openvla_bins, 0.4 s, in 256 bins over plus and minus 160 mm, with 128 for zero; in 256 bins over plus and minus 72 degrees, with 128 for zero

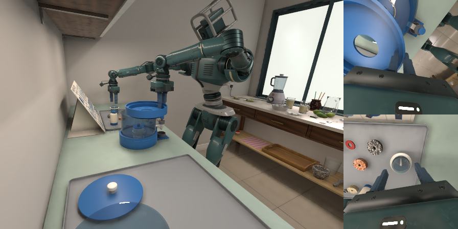R -461 -106 1323, -6 96 28, -67 -24 70, 72. L -50 -44 830, -5 96 29, 74 -16 65, 14. Base. Camera 407, 6 -96 -28

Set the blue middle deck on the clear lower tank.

128 128 128 128 128 128 167 94 112 176 128 128 128 0 128 128 128
